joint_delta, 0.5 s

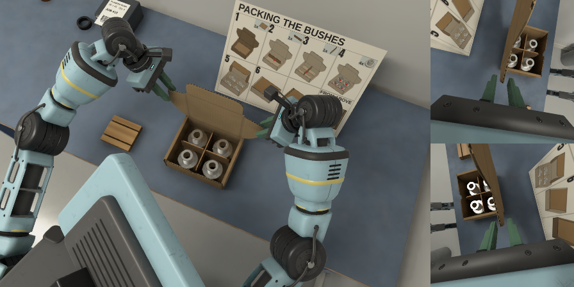R joints 134 23 -61 48 -80 107 -57, 655 -189 179, -1 46 -89, 100 0 -1, 22. L joints 135 14 -62 47 -81 102 -49, 655 89 179, 0 -46 -89, -100 0 0, 23. Torso joints 279. Base. Camera 298 -208 990, 31 14 -94, 40 -92 0

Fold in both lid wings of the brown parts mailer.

R448511497571496452532499 L453506492559490456526499 B500500500
